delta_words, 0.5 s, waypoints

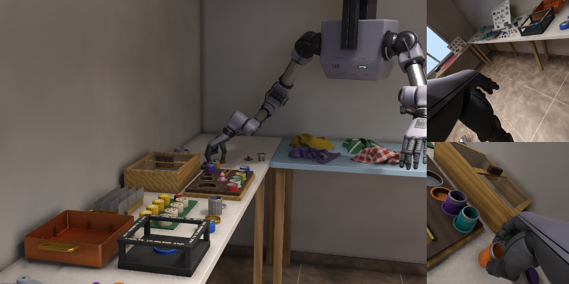R 15 579 2344, 0 100 0, -99 0 -11, 31, tips 15 23 125, 22 69 125, 5 69 126, -11 40 61, -27 38 55. L 625 382 1563, 0 100 0, 60 0 80, 96, tips 15 12 123, 26 -105 124, 5 -106 125, -16 -106 122, -40 -102 103. Base. Camera 628, 0 20 98, 100 0 0

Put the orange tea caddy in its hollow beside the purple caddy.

R up 90 near 20 close 14t501510498i500495499m500495498r500501496l500501497 L right 0 B500500500
